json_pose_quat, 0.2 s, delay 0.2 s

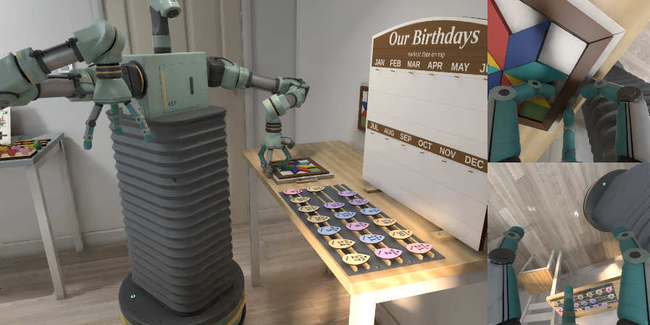R 275 -354 258, 0 0 -100, 0 100 0, 142, tips 0 -82 147, 71 41 147, -71 41 147. L 339 217 20, -3 -2 -100, 38 -93 1, 42, tips 0 28 132, 26 -16 133, -24 -14 133. Base. Camera 1110 -810 468, -63 71 -31, 75 66 -4
{"right": {"position": [0.275, -0.354, 0.258], "rotation": [0.001, 0.000, -1.000, -0.001], "gripper": 0.142, "thumb": [0.000, -0.082, 0.147], "index": [0.071, 0.041, 0.147], "middle": [-0.071, 0.041, 0.147]}, "left": {"position": [0.339, 0.217, 0.020], "rotation": [0.009, 0.981, 0.192, -0.017], "gripper": 0.042, "thumb": [0.000, 0.028, 0.132], "index": [0.026, -0.016, 0.133], "middle": [-0.024, -0.014, 0.133]}, "base": [0.000, 0.000, 0.000]}

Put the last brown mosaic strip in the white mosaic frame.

{"left": {"position": [0.342, 0.217, 0.031], "rotation": [0.005, 0.981, 0.192, -0.017], "gripper": 0.041, "thumb": [0.000, 0.027, 0.132], "index": [0.025, -0.014, 0.133], "middle": [-0.025, -0.014, 0.133]}}
